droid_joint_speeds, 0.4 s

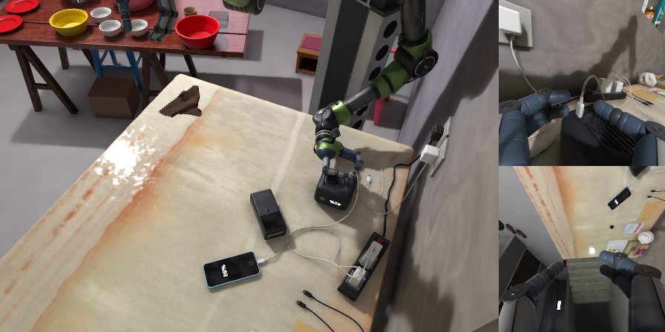R joints -34 67 77 -46 -107 -102, 717 106 1357, 48 25 -84, -48 87 -2, 52, tips 0 -35 145, 12 34 146, -12 34 147. L joints -14 -33 96 -108 -64 -146, 283 409 882, 10 99 2, 99 -10 5, 30, tips 0 24 130, 12 -23 130, -12 -23 131. Torso joints 659. Base. Camera 925 766 1752, -36 -50 -78, -82 58 1

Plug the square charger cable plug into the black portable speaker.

[0.00, 0.00, 0.00, 0.00, 0.00, 0.00, 0.59, 0.000, 0.000, 0.000, 0.000, 0.000, 0.000, 0.000, 0.000, 0.000, -0.72, 0.00, 0.16, 0.41, -0.60, -0.32, 0.76, 0.000, 0.000, 0.000, 0.000, 0.000, 0.000, 0.000, 0.000, 0.000, 0.000, 0.000, 0.000, 0.000]
